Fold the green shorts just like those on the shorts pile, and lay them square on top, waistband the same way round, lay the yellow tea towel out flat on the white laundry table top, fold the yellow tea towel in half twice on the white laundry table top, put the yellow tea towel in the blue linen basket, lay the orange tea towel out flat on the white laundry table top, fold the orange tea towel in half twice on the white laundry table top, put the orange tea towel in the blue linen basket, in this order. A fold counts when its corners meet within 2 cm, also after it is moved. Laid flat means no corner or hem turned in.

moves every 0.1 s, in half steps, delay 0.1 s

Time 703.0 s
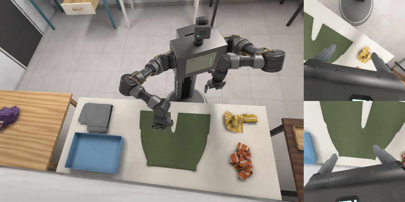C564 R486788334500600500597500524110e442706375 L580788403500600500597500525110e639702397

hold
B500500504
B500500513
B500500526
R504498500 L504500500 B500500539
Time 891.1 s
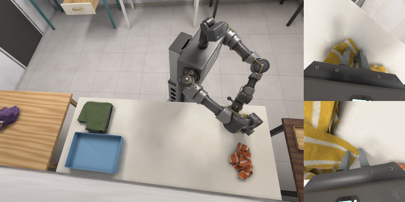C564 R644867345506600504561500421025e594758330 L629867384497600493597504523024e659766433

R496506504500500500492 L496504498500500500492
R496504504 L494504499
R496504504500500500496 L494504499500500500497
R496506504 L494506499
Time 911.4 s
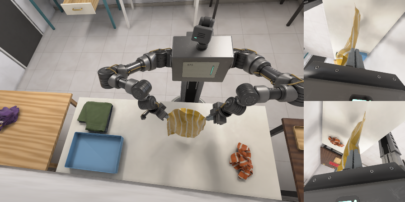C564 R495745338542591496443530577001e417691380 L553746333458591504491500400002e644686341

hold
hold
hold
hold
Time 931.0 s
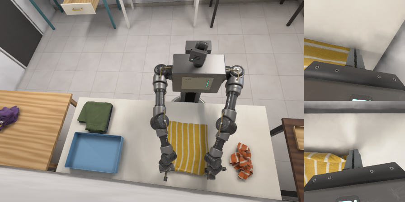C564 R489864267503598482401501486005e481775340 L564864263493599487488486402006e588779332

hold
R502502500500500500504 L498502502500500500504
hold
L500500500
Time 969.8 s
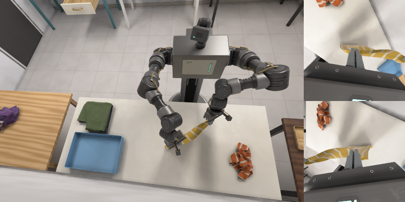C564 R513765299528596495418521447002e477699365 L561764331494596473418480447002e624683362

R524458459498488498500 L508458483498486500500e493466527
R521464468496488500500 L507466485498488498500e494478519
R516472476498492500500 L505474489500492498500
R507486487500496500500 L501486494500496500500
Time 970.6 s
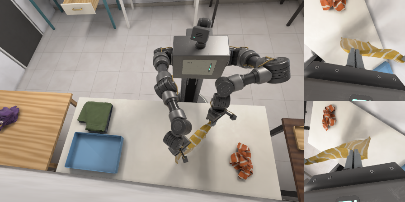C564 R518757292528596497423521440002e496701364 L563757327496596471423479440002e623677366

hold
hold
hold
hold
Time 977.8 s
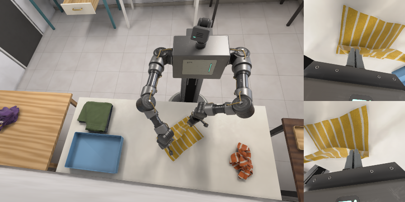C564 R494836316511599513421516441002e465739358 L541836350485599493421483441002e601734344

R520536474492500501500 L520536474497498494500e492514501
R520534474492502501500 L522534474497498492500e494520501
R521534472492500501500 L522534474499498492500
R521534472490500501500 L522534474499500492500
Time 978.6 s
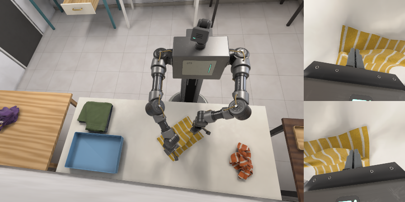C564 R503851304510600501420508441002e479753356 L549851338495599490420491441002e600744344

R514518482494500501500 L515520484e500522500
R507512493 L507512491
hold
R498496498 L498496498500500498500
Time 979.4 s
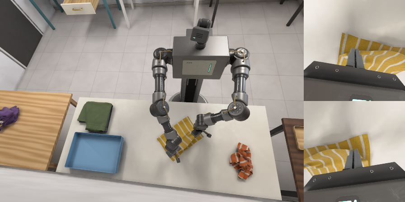C564 R505854301510600498420507440002e482756356 L551855335499599490420493441002e600746344

hold
R500502500
hold
hold
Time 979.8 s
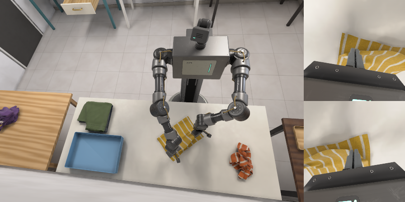C564 R505855301510600498420507440002e483756356 L551855335499599490420493441002e600746344

hold
R502504498498500502500 L502504496
R501510494 L505510491500500496500e504516502
R505518489496500504500e525524506 L511520487501500494500e500530504
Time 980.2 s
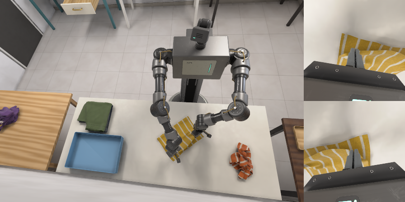C564 R505856300509600498420506440002e484757357 L552855335500599490420494441002e600748344

R507522487494502505500e529532505 L514526482501500492500e492530503
R511528487494502505500e535534507 L514526481499500490500e486526505
R508526483494502505500e545534510 L512524481499500490500e488528505
R510528483496500504500 L512526483e496534504
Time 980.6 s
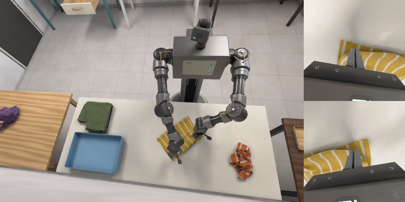C564 R507861297506600494419501441002e492764358 L554861331506599490419499441002e598754345

R512524483 L515526484e506528503
R515518486498500500500 L513520487e504518502
R511510491e513514507 L509514489e502510502
R504508498e498502500 Le500506502
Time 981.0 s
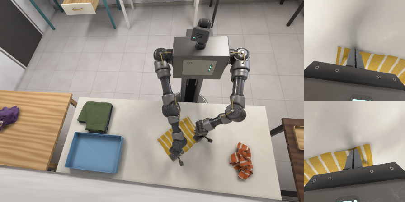C564 R509865295505600493419500441002e501772361 L557865328507599490419500441002e599758346

hold
R500500500
hold
hold
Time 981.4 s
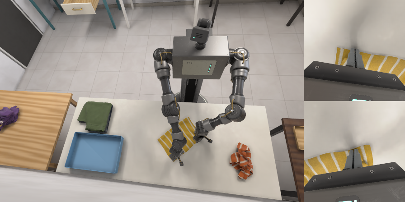C564 R509865295505600493419500441002e501772361 L557866327507599490419500441002e599759346

hold
hold
hold
hold
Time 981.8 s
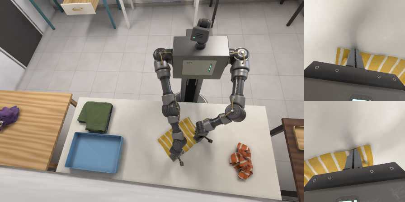C564 R509865295505600493419500441002e501772361 L557866327507599490419500441002e599759346

hold
hold
R500502500498500498500 L500500500
R500502498494500497500 L500502500
R498504498491500493500
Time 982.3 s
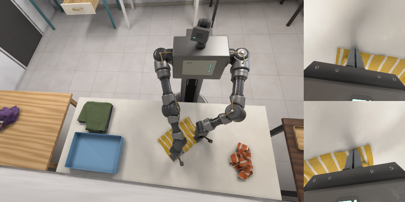C564 R510866295506599492419500441002e499771360 L557866327507599490419500441002e599759346

R500500496489500491500 L500502502
R501500494487498491500 L500502500500502498500
R505498491487498491500 L500502500
R503500494489500491500e454500501
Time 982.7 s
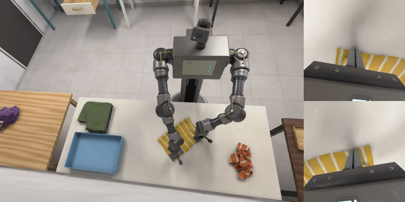C564 R510866294512598484419500441002e487767359 L557866327507599490419500441002e598759346

R504500496491500493500 L502502502
hold
hold
hold
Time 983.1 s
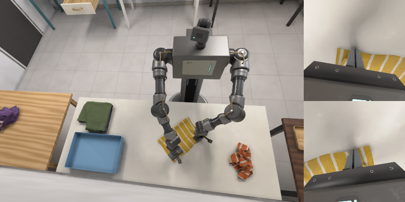C564 R510866293516597479419500441002e482767359 L557866328507599490419500441002e598759346

hold
L500500500
L500502500
R500502500
R500502500500500500511 L500502500500500500511
R498502498 L504502502
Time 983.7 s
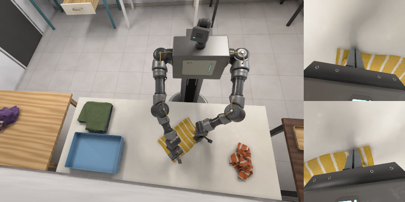C564 R510866293516597479419500441002e482767359 L557867328507599490419500441002e598759346

R491502495500500500518 L509502505500500500518
R491502493 L511500507
R493500493500500500510 L509500507500500500508
R493500495 L509500505
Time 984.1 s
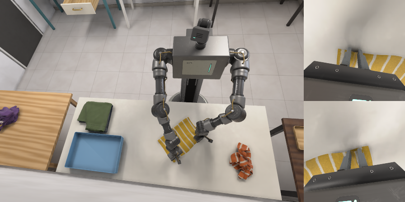C564 R509866292516597479419500441026e484768359 L559867329507599490419500441027e600759345

R491500495500500500508 L507502505500500500508
R491500495 L507502505
R493502495500500500507 L507502505500500500507
R493502495 L509502505
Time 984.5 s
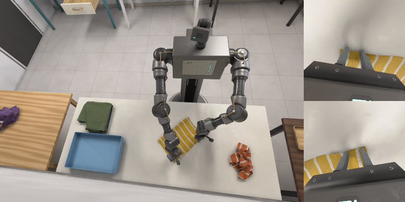C564 R507866291516597479419500441042e485769359 L560867330507599490419500441042e602759345

R493502495 L509502505
hold
R498502498
hold
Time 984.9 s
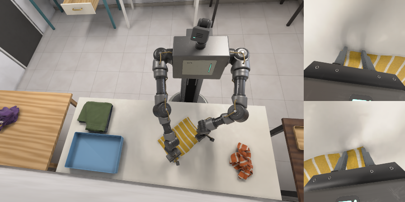C564 R506866290516597479419501441043e485769359 L561867330507599490419500441043e603759345

hold
R498486500 L502496500
R496468504500500502500 L502488500502498498500
R498450516500502504500 L500482500502498500500
R499440534505502506500 L498478500502500502500
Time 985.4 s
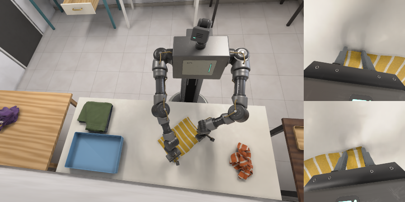C564 R506862290515597479419500441043e479763358 L562865330508599491419501441043e603758345

R503444552507500505500 L500482502504500502500
R509456565507500505500 L500488500504500502500
R509470573506500503500 L500494500502500502500
R510478575508500503500 L500494500502500502500
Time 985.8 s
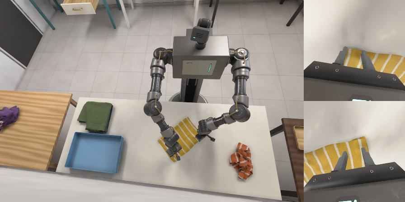C564 R507852302511598482419498441043e467753358 L561862330506600493419501441043e605756344

R510482579508500503500 L500496500502500502500
R512484579506500503500 L500496500502500502500
R512488579507500505500 L500496500502500502500
R510492581507500505503 L500496500502500502500
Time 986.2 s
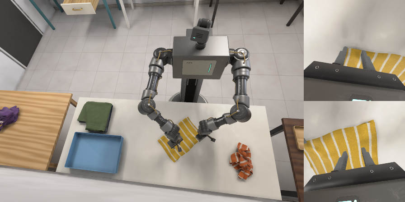C564 R509848318508599487419499441043e460749359 L561861330505600495419501441043e606755344

R510494579506500503500 L500496500502500502500
R512496579508500503500e496494500 L500496500502500504500
R518500579506500503500e508498497
R524504576506500503500e510502497 L500496500502500502503
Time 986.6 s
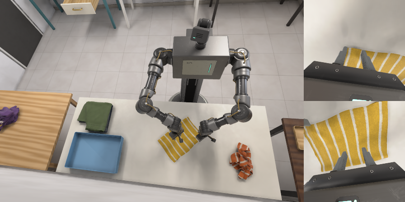C564 R511847335505599491419499442046e459748360 L561861330503600496419500441043e607755344

R529506573506500503500 L500496500504500502500
R535508573506500503500 L500496500
R539512568504500504500 L500498500502500502500
R543514566504500504500
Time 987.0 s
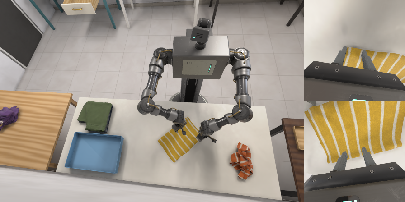C564 R518848350503600495419499442046e464750359 L561860330502600498419501441046e608755344

R547516564504498504500 L500498500502500502500
R548518562504498502500
R550522559504500502500 L500498500502500502500
R548524556504502504500
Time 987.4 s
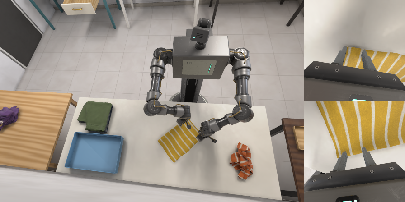C564 R528852363501600498419500441046e475756357 L561860330501600500419501441046e609755344

R539520546
R529514533502500502500
R516508517
hold
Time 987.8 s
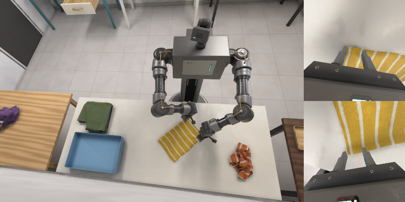C564 R535856372499600500419499441046e484760357 L561860330501600500419501441046e609755344

hold
R498500500
hold
R498506500 L502504502
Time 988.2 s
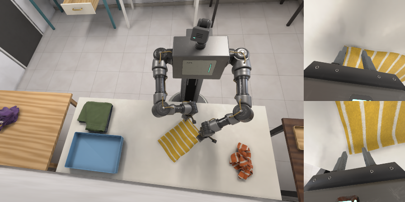C564 R535856372499600500419499441046e484760357 L561860330501600500419501441046e609755344

R496514500 L500508504
R494522501e496512502 L500514504500500502500
R492528501e492514503 L498518504
R492532501502498498500e490520505 L501520506
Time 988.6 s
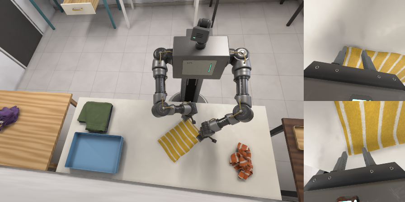C564 R534859372499600499419499441046e483763358 L561862331500600500419500441046e609757344

R492530501 L499518506
R492524501 L499516506
R494518501 L498512504
hold
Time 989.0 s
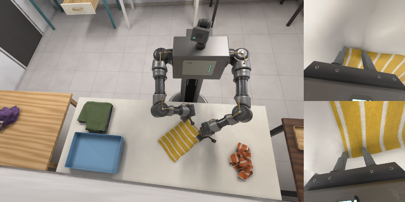C564 R533865372500600500420500441046e481767359 L561865332500600500419500441046e609759344

hold
R500500500
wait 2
R500502500 L500502500
R500504500 L500504500
